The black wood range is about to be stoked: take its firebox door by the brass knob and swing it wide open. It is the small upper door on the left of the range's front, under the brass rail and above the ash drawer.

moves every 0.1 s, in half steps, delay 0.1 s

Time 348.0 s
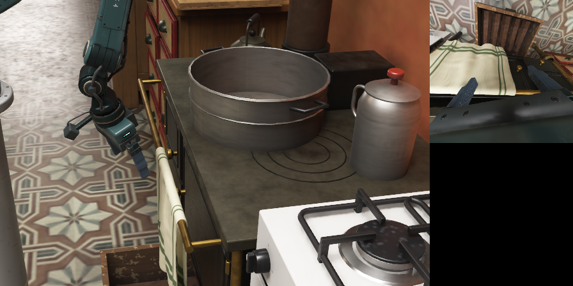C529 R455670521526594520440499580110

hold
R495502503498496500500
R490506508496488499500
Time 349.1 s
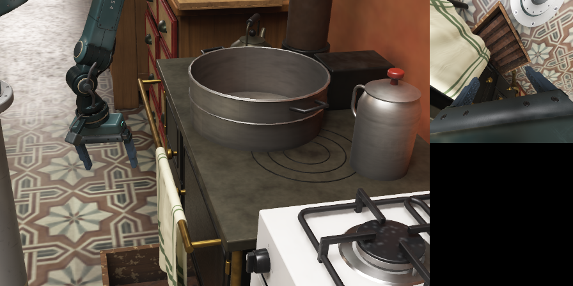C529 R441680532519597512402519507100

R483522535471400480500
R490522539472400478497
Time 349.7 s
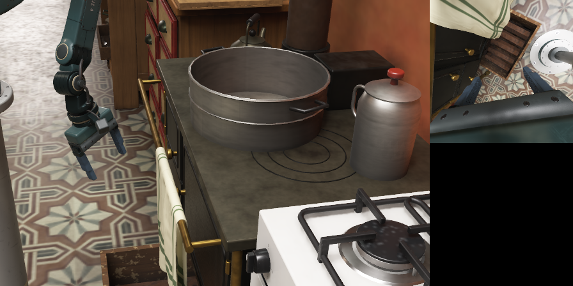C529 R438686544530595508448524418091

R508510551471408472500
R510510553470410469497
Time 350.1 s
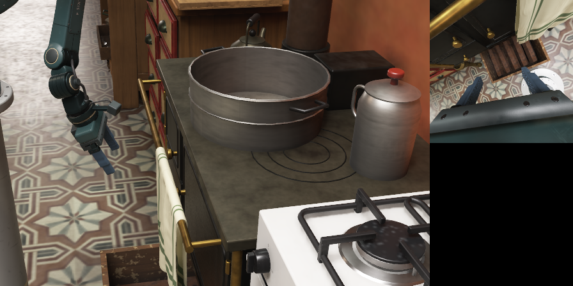C529 R440688554542590513510509401085

R513508554466414466500
R513508554463416464497
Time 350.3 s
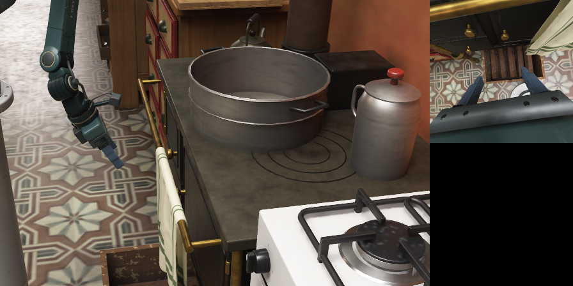C529 R441689559547587516539496408081

R514510552459418463500
R514510550457418461496
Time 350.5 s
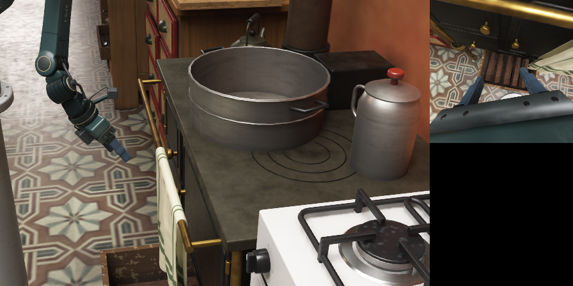C529 R442689564552583519561479424078

R513512546455422460500
R515512544452424457496
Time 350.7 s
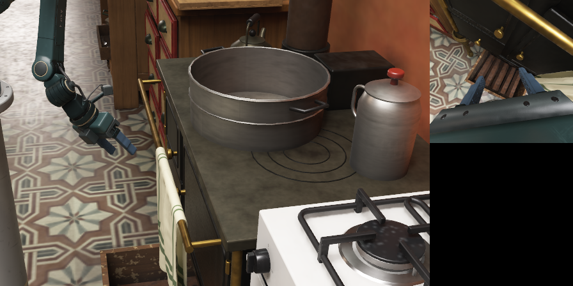C529 R444690569557579523575461447074

R516514540448428455500
R519516535446430454496
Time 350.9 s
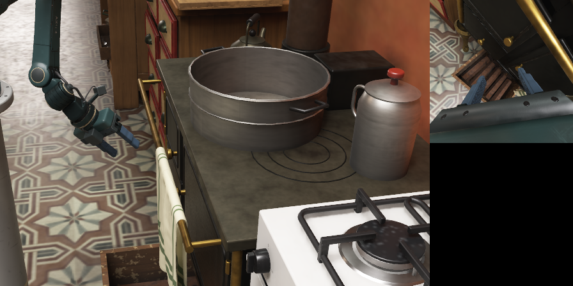C529 R445692573562574525578443474070

R519516528442436453500
R520518522440440453495
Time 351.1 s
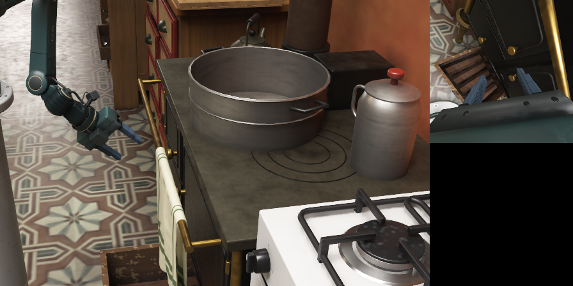C529 R447693577567569527571429503066

R521518517436442452500
R524518513434446452500
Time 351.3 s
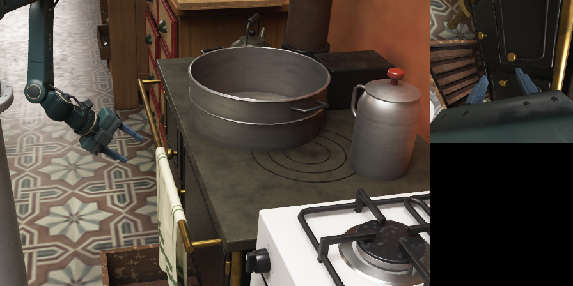C529 R449695579573563527555423531061

R525518509433452449500
R525518507431454449500
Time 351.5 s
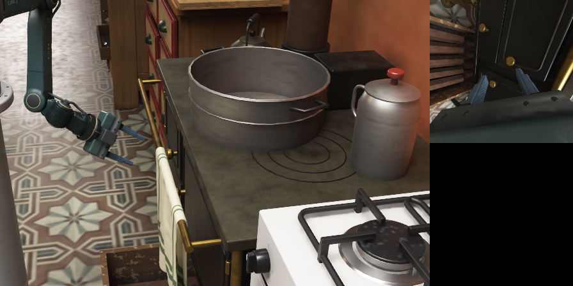C529 R451697580578557528535425556061

R527516508430458451500
R529514510428462451500
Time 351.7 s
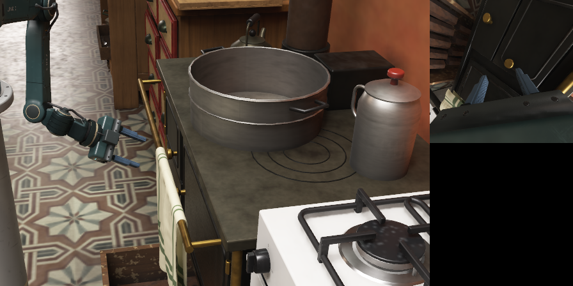C529 R454699580583549527513436576061

R528508514436470454500
R523504517444476462500
